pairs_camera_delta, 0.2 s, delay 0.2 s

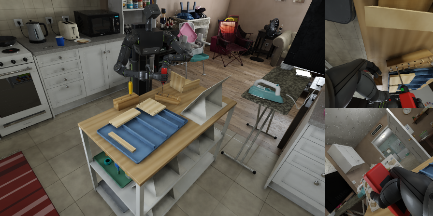R 41 -272 1490, 88 -19 44, 48 40 -79, 5, tips 19 25 101, 15 48 97, 4 38 94, -12 42 98, -26 53 92. L 4 -288 1624, -12 56 -82, 42 -72 -56, 44, tips 13 -11 105, 20 -68 105, 5 -67 105, -9 -33 55, -18 -33 50. Base. Camera 1646, 7 -82 -57

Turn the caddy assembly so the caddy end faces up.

R: position x=+0 y=+1 z=+0 rotation rx=+0.3 ry=+0.1 rz=+0.0 grip=-5 thumb thumb_x=-2 thumb_y=+29 thumb_z=-11 index index_x=+2 index_y=-14 index_z=-6 middle middle_x=+3 middle_y=-8 middle_z=-7 ring ring_x=+3 ring_y=-9 ring_z=-5 little little_x=+4 little_y=-5 little_z=-1 | L: position x=+0 y=+1 z=+0 rotation rx=+0.1 ry=+0.0 rz=+0.0 grip=-1 thumb thumb_x=+0 thumb_y=+0 thumb_z=+0 ring ring_x=+0 ring_y=+0 ring_z=+0 little little_x=+0 little_y=+0 little_z=+0 | base forward=+0 left=+0 turn_left=+0.0
